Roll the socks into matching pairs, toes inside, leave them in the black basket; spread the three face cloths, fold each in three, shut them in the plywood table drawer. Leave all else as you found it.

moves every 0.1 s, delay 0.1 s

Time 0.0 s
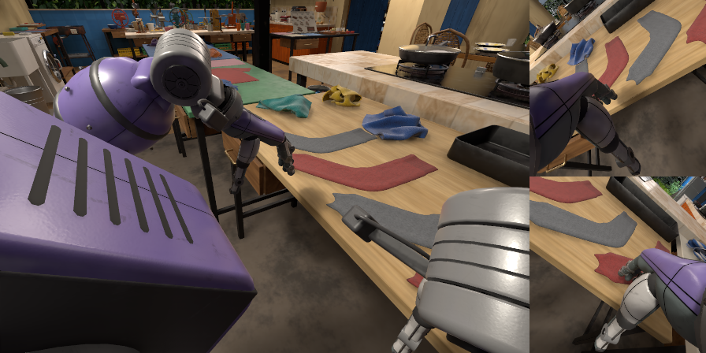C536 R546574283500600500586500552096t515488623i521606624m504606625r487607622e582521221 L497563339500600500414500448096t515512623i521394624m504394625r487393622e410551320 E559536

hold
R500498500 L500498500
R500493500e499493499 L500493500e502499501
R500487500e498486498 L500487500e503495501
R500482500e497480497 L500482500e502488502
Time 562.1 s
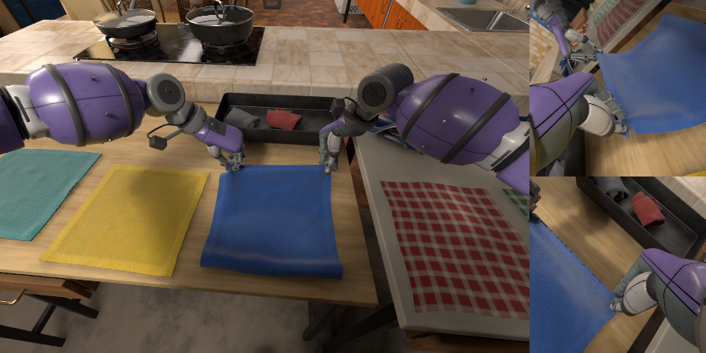C549 R534605352490591461478536590000t513539625i518552626m504551625r487547622e588552288 L475606355500599516400500502000t516459625i521444626m503451626r487453622e410537294 E500549

R502512517 L501512516
R501511516500501499500 L501512516
R501511515500502499500 L501511515
R501511515500502499500 L501511515
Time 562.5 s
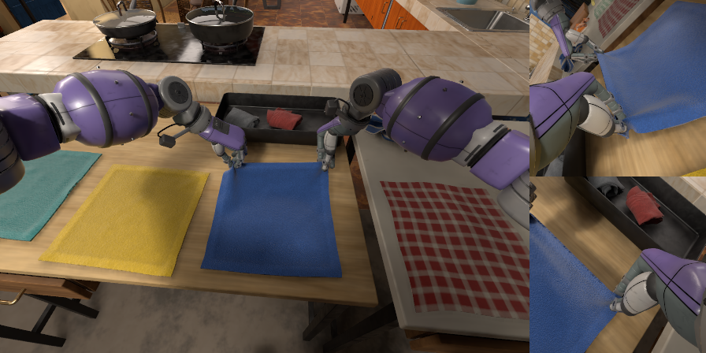C549 R535609358490591460480537591000t513539625i518552626m504551625r487547622e583553290 L476610361500599516400500501000t516459625i521444626m503451626r487453622e415541297 E500549

R501511513 L501510514500500500500
R501511512500501499500 L501510512
R501510512 L501510512500500501500
R501510511500501499500 L501511511
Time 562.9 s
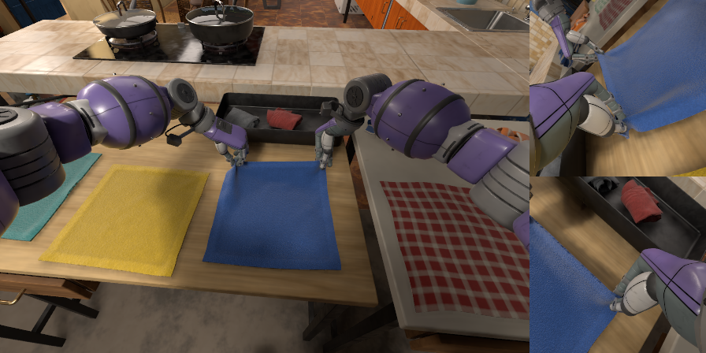C549 R535614364491591460482538591000t513539625i518552626m504551625r487547622e577554293 L476615367501599515400500501000t516459625i521444626m503451626r487453622e423546299 E500549

R501510510 L501510511
R500510509500501500500 L500510509
R500509509500501500500 L500509508
R501508507500501499500 L501508507
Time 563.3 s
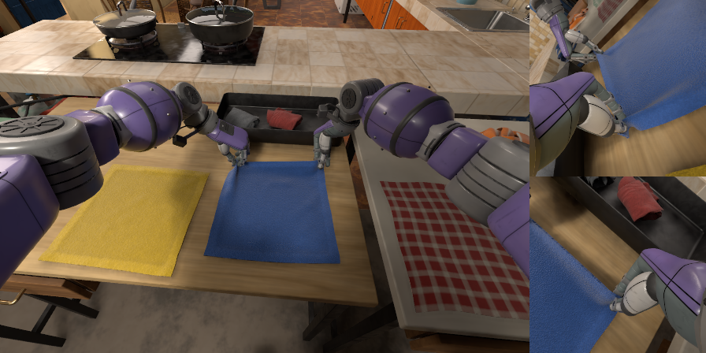C549 R535619368490591460483539591000t513539625i518552626m504551625r487547622e570555296 L476619371500599515400500502000t516459625i521444626m503451626r487453622e432549301 E500549

hold
R500502501 L500502501
hold
R500500500
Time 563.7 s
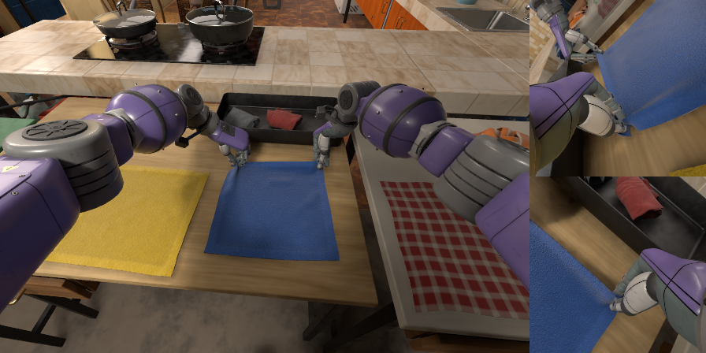C549 R536620370491591460484539591000t513539625i518552626m504551625r487547622e567555297 L477621373500599515400500501000t516459625i521444626m503451626r487453622e438551301 E500549

hold
R501500500501500500500t504525490 Li499513495
R502500501504502501500t504515494i502491497m500500499r500506501 L499500500t501486494i499506497m501501498r499494501
R502500501507503501500t503497499i502510501m500513500r500514501 L498500500t499505498i499494499m500487500r500486501
R502500500508503501500t502484500i502518500m500520501r500522500 L498500500t499518500i499486500m500480500r499477500
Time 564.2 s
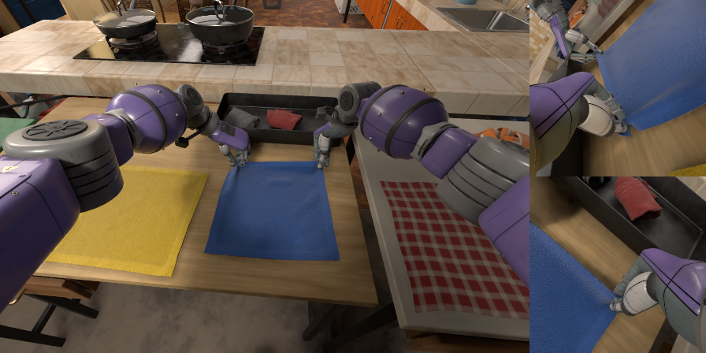C549 R536620370490592462485536592000t513539625i519553626m504551625r487548622e569555296 L477621373500599515400500501000t516459625i522443626m503450626r487452622e438551301 E500549

R501500500508503501500t501481500i501519500m500516500r500516500 L497499500t499521500i500485500m501483499r500484500
R500499502508503501500i501513498m500511500r501509499 L497499500t500517500i500487500m502484499r501491499
R500500502508503501500t500494500i500505499m500504500r501506499 L497499500t500506500i500492500m503489499r501494499
R500500501508503501500m500502500 L497500500m502492499
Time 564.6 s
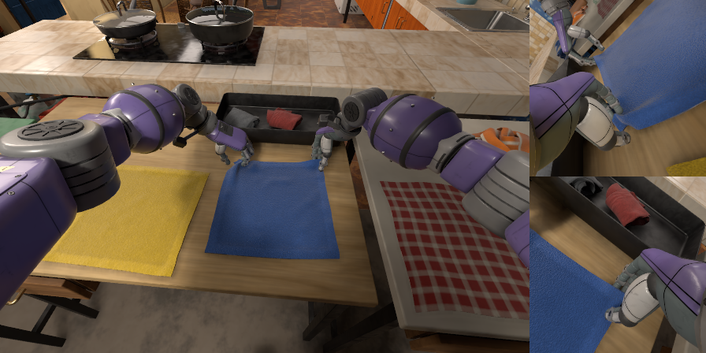C549 R536620371487596476489523597035t515522624i521572625m504571625r487569622e578558292 L475621373500599515400499501038t515479624i521426625m504427625r487431622e437551301 E500549

R500499501509503501500r500503500 L497500500r500497500
R500499501508503501500 L498500500i500501500m500499500
R501499501508503500500i500499500 L497499500m500501501
R500499502506503500500 L497499500i499503500m499502501
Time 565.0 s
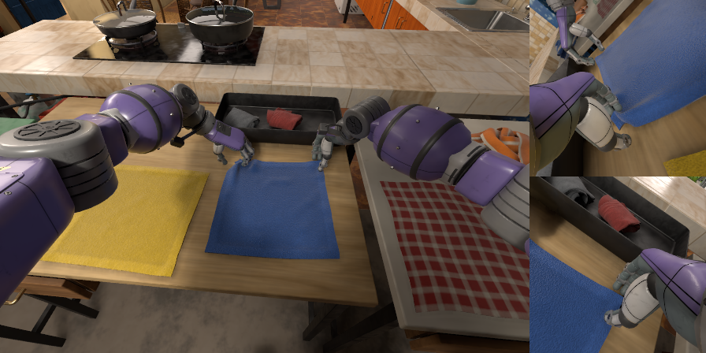C549 R536620372485598489494510599036t515521625i521573625m504572625r488573621e583559288 L474621373500599515400499501041t515479625i521424625m505422624r487427622e436551301 E500549

R500499503504502501500 L497499500m499503501
R500500503502502500500 L497500500i500503500m499504500
R501500503501502500500 L497500500
R500500502500501500500 L498500500m500502500
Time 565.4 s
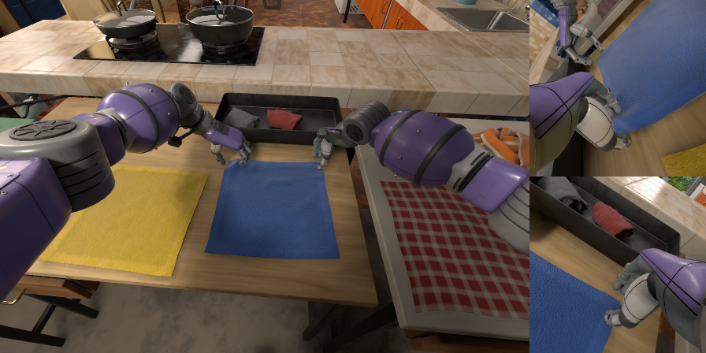C549 R536620373485599495497505600036t515521625i521572625m504572625r488573621e583560287 L473620373500599515400499502038t515479625i520426625m504425625r487427622e435551301 E500549

Lm500501500
hold
hold
R500492500 L500491501499496500500
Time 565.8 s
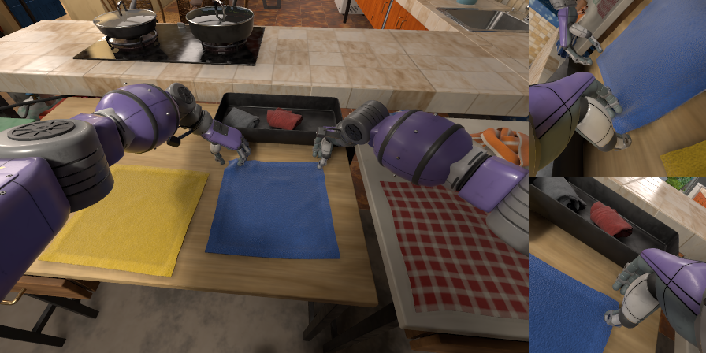C549 R537620374485599495498505600036t515521625i521572625m504572625r488573621e583560288 L472620373500599515400499501037t515479625i521428625m504427625r487427622e435551301 E500549

R500485500 L500482501498493499500e482485500
R500482500 L500479500498491499500e479482499
R500485499 L500483499497489499500
R500488500500501499500 L500487500498488499500
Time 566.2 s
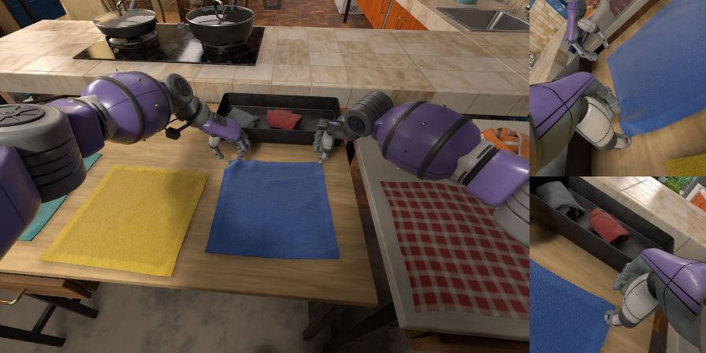C549 R536613374485599495498505600036t515521625i521572625m504572625r488573621e584557288 L472613373499599512401500488037t515479625i521428625m504427625r487427622e427545301 E500549

R499494499 L500492499498487499500
R497496498501501499500 L500494499499486499500
R498496498501501498500 L501494499499486499500
R497496497501501498500 L501494499499485499500
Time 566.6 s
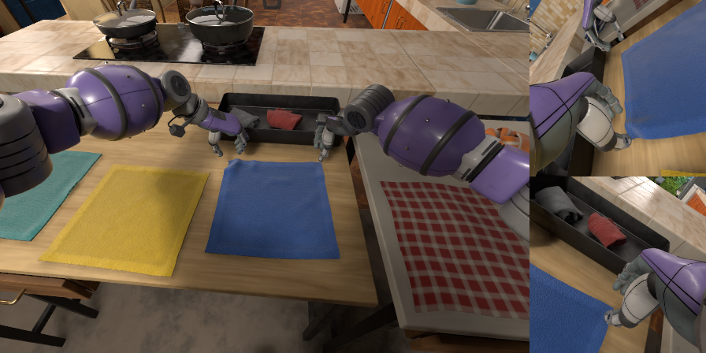C549 R536611373487599496500504600036t515521625i521572625m504572625r488573621e585557288 L472610372498599510405501470037t515479625i521428625m504427625r487427622e422542299 E500549

R496497497501501498500 L501496499498484499500
R495498496501501498500 L501496498498483499500e494482500
R494498496501502498500 L501497498499483499500
R495498495501502498500 L501497498499483499500
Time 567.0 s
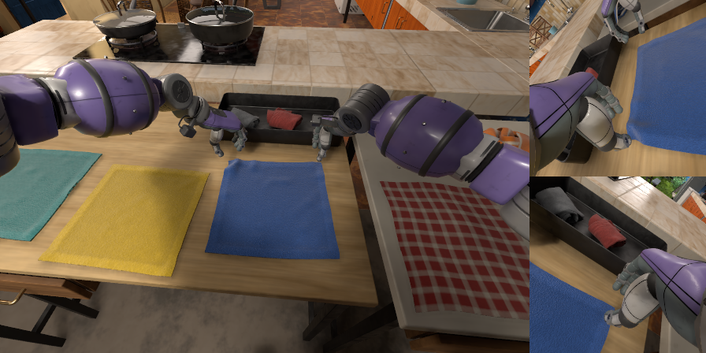C549 R534609372490599498501502600036t515521625i521572625m504572625r488573621e585556288 L473608372497600507415501448037t515479625i521428625m504427625r487427622e418536298 E500549

R496498495501501498500 L501498499498482500500
R497499496501501498500 L501498499498482500500
R498499497501501498500 L501500499498482499500e507482502
R497499497501501498500 L501500499499482498500e506487502
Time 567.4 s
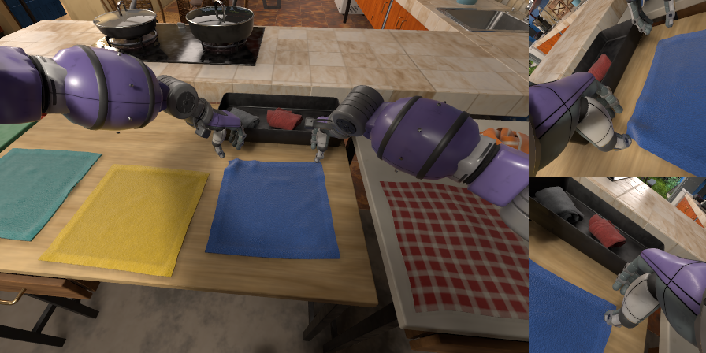C549 R533609370493600500504501600036t515521625i521572625m504572625r488573621e585556288 L473607371496600504432500427037t515479625i521428625m504427625r487427622e418526299 E500549

R498499497500501498500 L501500499500483498500e506489502
R498500497500501498500 L501500499499483499500e505492501
R498499497500501498500 L502500499499483499500e503498501
L502501500499484499500e500504500
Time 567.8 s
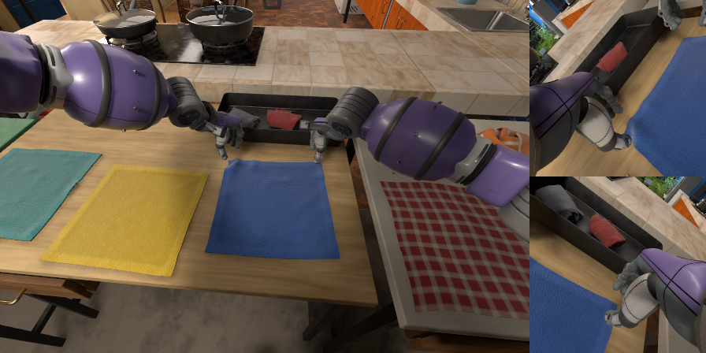C549 R532609369496600501505500600036t515521625i521572625m504572625r488573621e584557288 L473607370498600502452500412037t515479625i521428625m504427625r487427622e421521300 E500549

R499500498500501499500 L501501500500484499500e498508500
R499500498500501498500 L501501500500485499500e496511499
R499500497 L501501500500486499500e496513499
R500499498500501499500 L500501500500487499500
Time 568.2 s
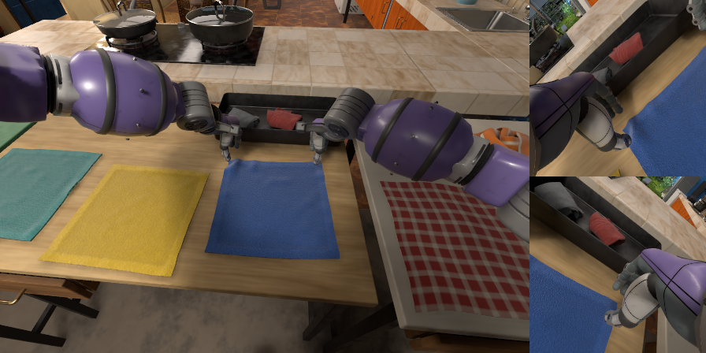C549 R531608368498600501506500600036t515521625i521572625m504572625r488573621e584557289 L474608370499600501474501404037t515479625i521428625m504427625r487427622e420524300 E500549

R500500498499501499500 L500502500500489499500
R499500499500500499500 L501501500500491499500
R500501499500500499500 L501502500499492499500
L501501500500495500500
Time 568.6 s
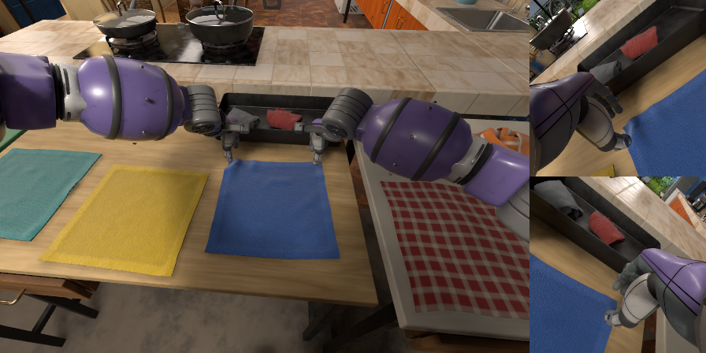C549 R531608367499600500507500600036t515521625i521572625m504572625r488573621e584556289 L474608370501600501490501401037t515479625i521428625m504427625r487427622e420527300 E500549

L500500500500498500500
L500500499
hold
Rt500503500i500498500m500498500r500498500 L500501500t500497500i500502500m500502500r500503500
R500503501t500507499i500497500 L500504500t500496499m500501500
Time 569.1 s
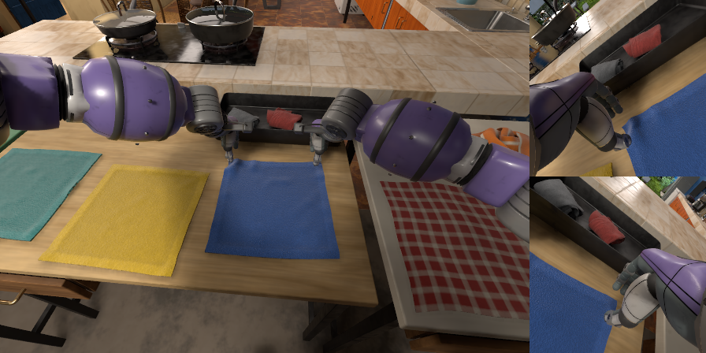C549 R531608367500600500507500600036t515521625i521572625m504572625r488573621e584556289 L474608370501600500493501400037t515479625i521428625m504427625r487427622e421527300 E500549

R500507501t500502500i500499500 L501508500500499500500t501489498i500505499m500503499r500502500
R500511501500499500500r500499500 L501511500t500498500i500501500m500501500
R501513502500498500500t500498500 L500512500500499501500t500493499i500504500m500502500
R501514502 L500514500t499505501i500499501m500500501
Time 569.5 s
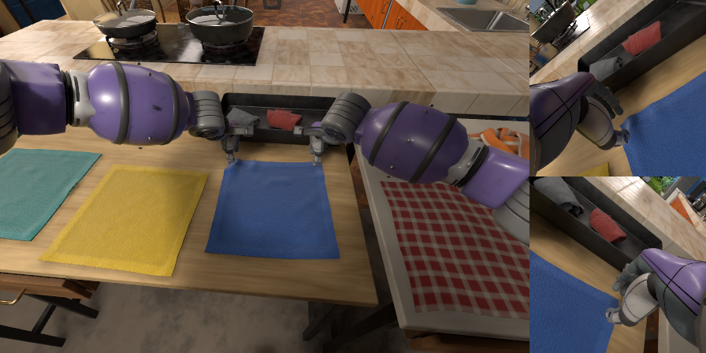C549 R531611367500600500507500600031t515525625i521570625m504570625r488571621e583557289 L475611370501600500494500400026t516472623i521431625m504430625r487430622e422529300 E500549

R501514501500499499500 L500514501500499500500
R501514501500499499500 L500514501500499500500e506507502
R501513502500499500500 L501513500500499500500i500499500
R500511502500499500500 L501511500500499500500
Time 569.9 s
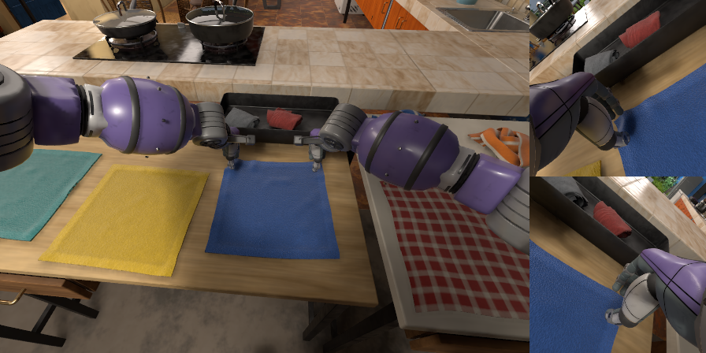C549 R532617368501600500505500600032t515524624i521570625m504570625r488571621e582560288 L475617370500600500495500400031t515476624i521431626m504430625r487430622e424533301 E500549

R501509501500499500500 L500509500500499500500
R500505501
L500501500
hold
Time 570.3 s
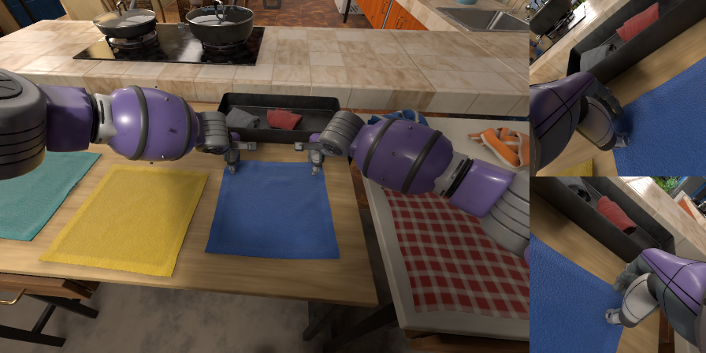C549 R532621369501600500503500600032t515524624i521570625m504570625r488571621e581561288 L475621370500600500496500400032t515476624i521430626m504430626r487430622e425536301 E500549

hold
R500500500 L500501500
R500502500 L500502500
R500503500 L500503500
R500503500 L500503500
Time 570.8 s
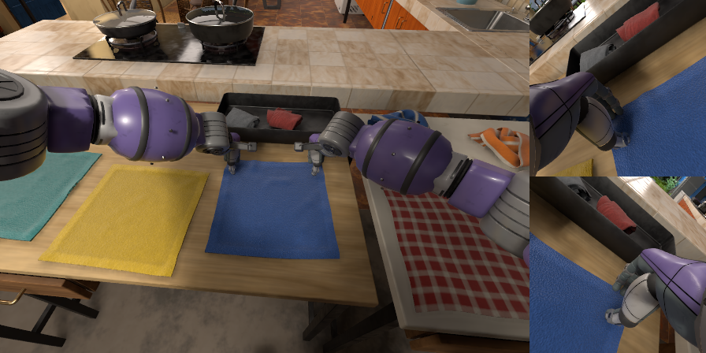C549 R532622369500600500504500600032t515524624i521570625m504570625r488571621e581561288 L475622370500600500496500400031t515476624i521430626m504430626r487430622e425536301 E500549

R500503500 L500503500
R500503500
R500503500 L500503500
Li500499500
Lt501500500
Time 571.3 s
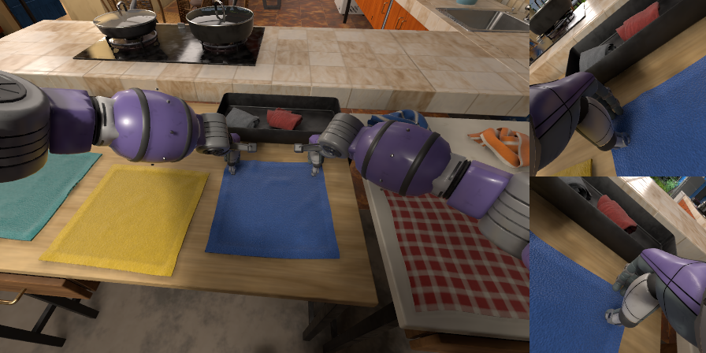C549 R532622369500600500503500600032t515523624i521570625m504570625r488571621e581561288 L475622371500600500496500400032t515477624i521430625m504430625r487430622e425536302 E500549

hold
Ri500499500
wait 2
R500503499t500505500i500495500m500495500r500496500 L500503499t501495500i500505500m500505500r500505500
R500503497 L500503498t500495500
R500503496i500495500m500495500r500496500 L500503497t500495500i500505500m500505500r500505500
R500503497t500505500i500495500m500495500r500496500 L500503496t500495500i500505500m500505500r500505500
R500503497i500495500r500496500 L500503496t500495500i500505500m500505500r500505500
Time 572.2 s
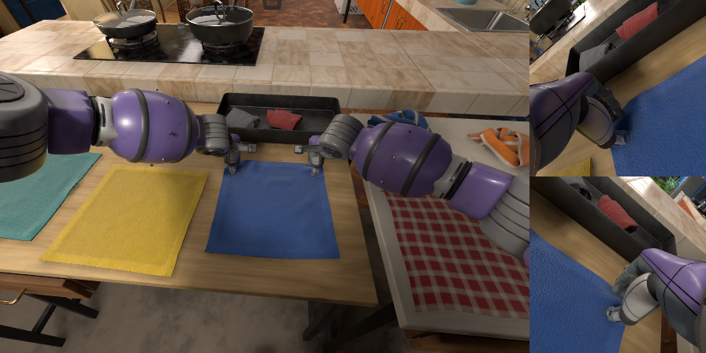C549 R532622368500600500503500600022t515528624i521565626m504565625r488566621e581562288 L475622370500600500496500400022t515472624i521435625m504435625r487435622e425536301 E500549

R501503497t500504500i500494500m500495500r500496500 L499503497t501496500i500506500m500505500r500505500
R501504496t501504500i500494500m500496500r500496500 L499504497t501495500i500506500m500505500r500505500
R501504496t501504500i500494500m500496500r500496500 L499504496t501495500i500506500m500505500r500505500
R501503496t500504500i500494499m500496500r500496500 L499503496t500495500i500506500m500505500r500505500
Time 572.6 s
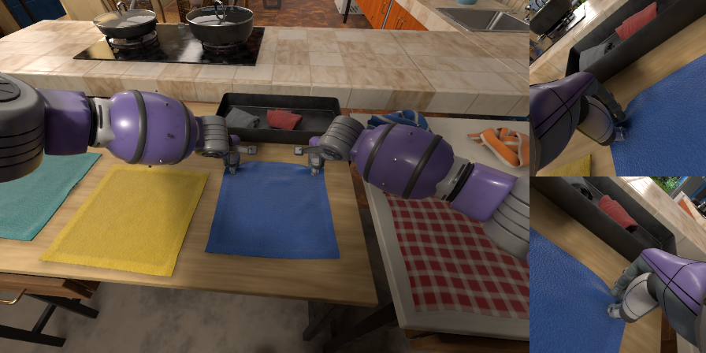C549 R532622367500600500503500600011t515533624i521559626m504559625r488561621e582562287 L475622369500600501496501400011t515467625i521441626m504441625r487442622e424536301 E500549

R500504496t500504500i500493499m500496500r500495500 L499504496t500495500i500507500m500505500r500505500
R500504496t500504500i500494500m500496500r500495500 L500504496t500493500i500508499m500506500r500505500
R500503496t500504500i500495500m500496500r500495500 L500504495t500497499i500508498m500502499r500505500
R501504497t500505500i500493498m500495500r500495500 Lt501486496i499510497m500505498r500506500
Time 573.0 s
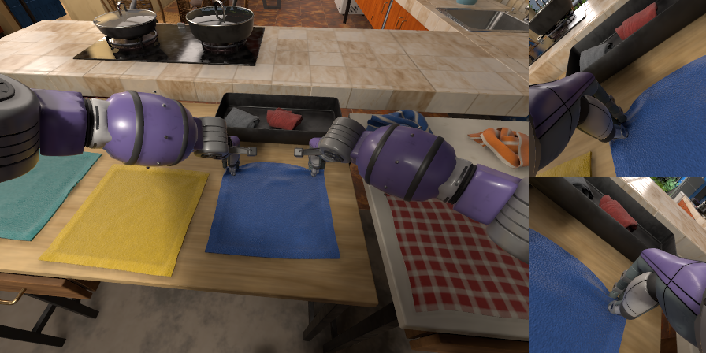C549 R532622366500600500503500600003t515536625i521554626m504555625r488555622e583562287 L475622367500600501497501400006t514466626i521447626m504445626r487448622e423536301 E500549

Rt500506500i500496499m500495500r500495500 Lt502479493i499513495m500507497
Rt500502500m500494500r500495500 Lt503472489i498516493m500509496
Rt500504499m500496499r500495500 L499503499t503473490
Rt501513496i499491497m500496498r500497500 Lm501507497
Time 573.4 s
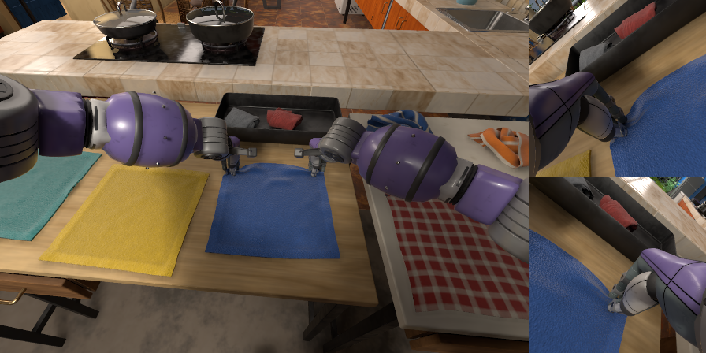C549 R532622365500600500503500600001t515536626i521553626m504552627r488549622e583562287 L475622367500600500496500400002t514464625i521448626m503447625r487452622e423536301 E500549

Rt502522492i499487495m501494496
Rt503528489i498484493m501493496
hold
hold
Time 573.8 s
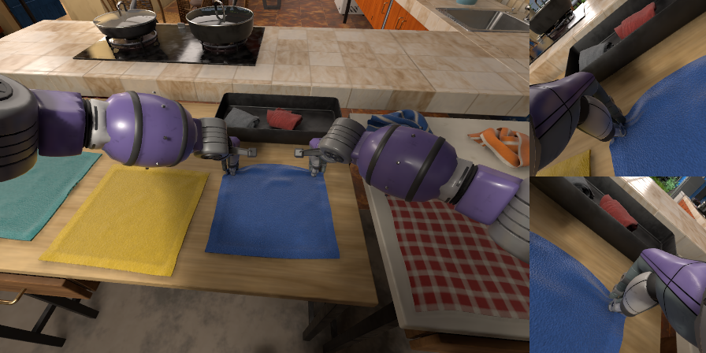C549 R532622365500600500503500600000t514538625i518553626m504551626r488547622e583562287 L475622367500600500496500400002t513464625i519447626m504447626r487452622e423536301 E500549

R501504499
hold
R501503499 L499502499
R501500499501501500500 L499499499501499500500
R501497498501501499500 L499496498502499500500
R501494498502501499500 L499493498503500500500
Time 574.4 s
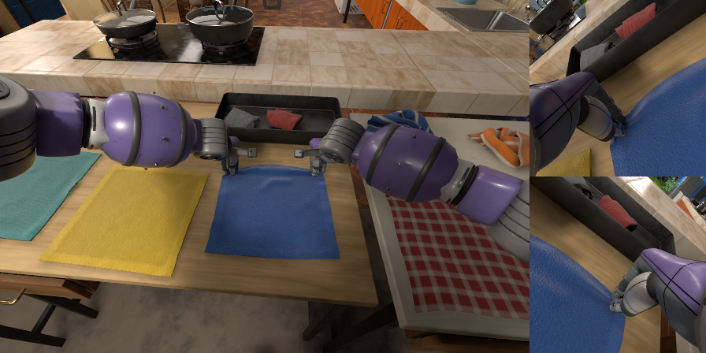C549 R532622365500600501504499600000t513538625i517553626m504551626r488547622e583562286 L475621366500600501497501400002t513464625i519447626m504447626r487452622e423536300 E500549

R500492498 L500492498503500500500
R500493497502501499500 L500493498504500500500
R500493497502501499500 L500493497504500500500
R500494497502501499500 L500494496504500500500
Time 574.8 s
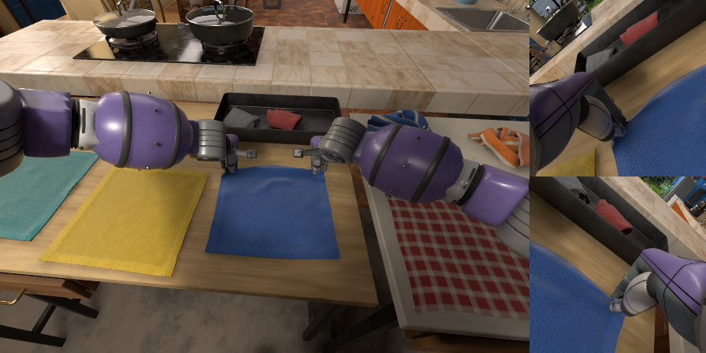C549 R532618364502600504505496600000t513538625i517553626m504552626r488547622e585561286 L475618365500600507497507400002t513464625i519447626m504447626r487452622e419535299 E500549

R500493497502501499500 L499494496504500500500
R499493496503501499500 L500494496504500500500
R500494495503502499500 L500494496504500500500
R500495494502502499500 L500495495504500500500
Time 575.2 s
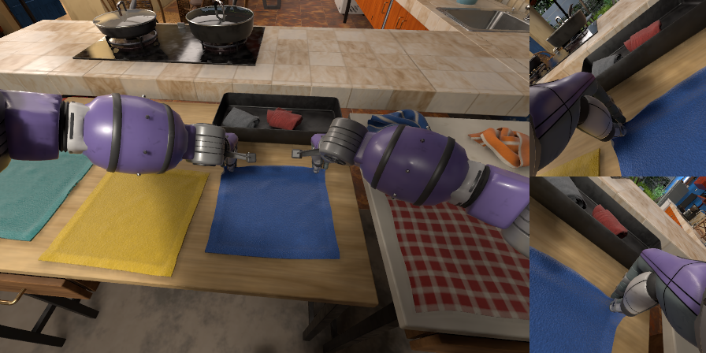C549 R532615362503600508507492599000t513538625i517553626m504552626r488547622e586561285 L475615364500599513497513401002t513463625i519447626m504447626r487452622e417535298 E500549

R500495495503501499500 L499496494505500500500e494499497
R499496494503501499500 L499496494505500500500e496499498
R499497493503501499500 L499497494505500500500
R500497493503502498500 L500498493505500500500
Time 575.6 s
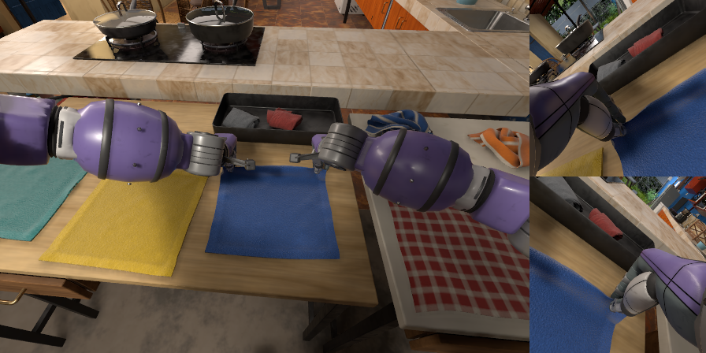C549 R532613360505599512509488599000t513538625i517553626m504552626r488547622e587561284 L474613362500598520497520402002t513463625i519447626m504447626r487452622e415534297 E500549

R500497493503502498500 L500498492505500500500
R500498493502501498500 L500497492505500500500
R500498492503501499500 L499498492505500500500
R499498491503501499500 L499499491506500500500
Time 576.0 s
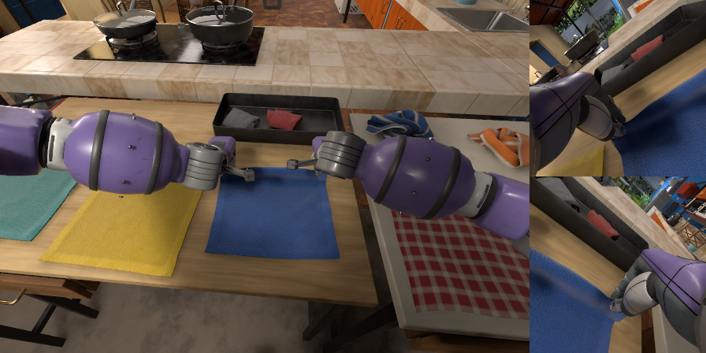C549 R532612357508598516511483598000t513538625i517553626m504552626r488547622e588562283 L474612359500596528497528404002t513463625i519446626m504447626r487452622e412536296 E500549

R498499491503501499500e502496501 L500499491506500500500
R499499491503502498500e503486506 L500499491505500500500
R499499490502502498500e503479509 L499500490504500500500
R500500489502501499500e502476509 L499501489504500500500
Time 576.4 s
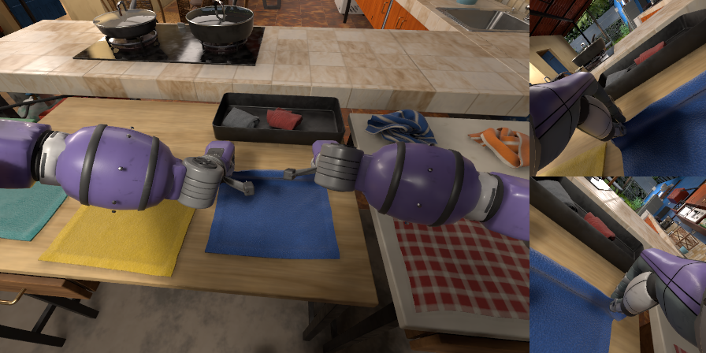C549 R531611353511597521512478597000t513538625i517553626m504552626r488547622e590559283 L474611355500593536497536407001t513463625i519446626m504447626r487452622e410538294 E500549

R500502489502501499500e501476509 L500502488505500499500
R500503487502501499500e498476510 L500504488505500500500
R499505486502501499500e495477511 L499506487504500500500
R500506487502501499500e493477511 L499505487503500500500
